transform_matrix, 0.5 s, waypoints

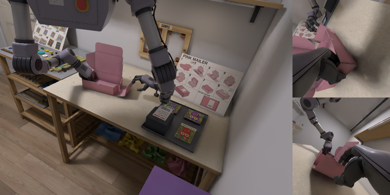R 218 -267 85, 33 64 -69, 32 61 72, 40, tips 15 20 124, 23 75 125, 5 75 125, -11 40 66, -27 38 59. L 294 81 32, 41 5 -91, 20 97 14, 3, tips 13 -36 124, 21 -54 121, 5 -55 120, -12 -43 56, -28 -40 51. Base. Camera -766 -271 676, 82 -6 -56, 1 -99 12
right matrix: -0.889 0.322 0.327 0.218 0.459 0.615 0.642 -0.267 0.006 0.720 -0.694 0.085; gripper: 0.040; thumb: 0.015 0.020 0.124; index: 0.023 0.075 0.125; middle: 0.005 0.075 0.125; ring: -0.011 0.040 0.066; little: -0.027 0.038 0.059
left matrix: -0.891 0.204 0.405 0.294 0.243 0.969 0.047 0.081 -0.383 0.140 -0.913 0.032; gripper: 0.003; thumb: 0.013 -0.036 0.124; index: 0.021 -0.054 0.121; middle: 0.005 -0.055 0.120; ring: -0.012 -0.043 0.056; little: -0.028 -0.040 0.051
base: 0.000 0.000 0.000

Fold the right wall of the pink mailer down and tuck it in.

right matrix: -0.889 0.323 0.326 0.217 0.458 0.617 0.640 -0.260 0.006 0.718 -0.696 0.065; gripper: 0.037; thumb: 0.015 0.021 0.124; index: 0.023 0.072 0.125; middle: 0.005 0.072 0.125; little: -0.027 0.038 0.060
left matrix: -0.894 0.207 0.398 0.291 0.246 0.968 0.050 0.081 -0.375 0.142 -0.916 0.027; gripper: 0.000; thumb: 0.020 -0.069 0.109; index: 0.020 -0.044 0.117; middle: 0.005 -0.045 0.115; ring: -0.012 -0.044 0.057; little: -0.028 -0.040 0.050
